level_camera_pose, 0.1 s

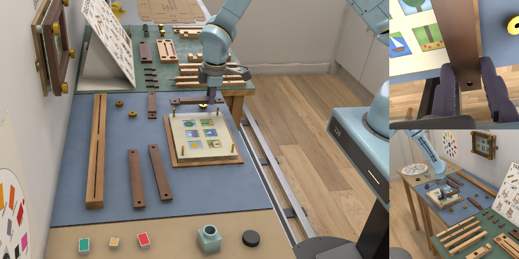R 82 558 979, 0 100 0, -16 0 99, 25. Base. Camera 640, 3 56 83, 100 -6 0
R520640495500600500484500599025 B500500500

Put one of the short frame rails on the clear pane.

R520642494500600500484500599016
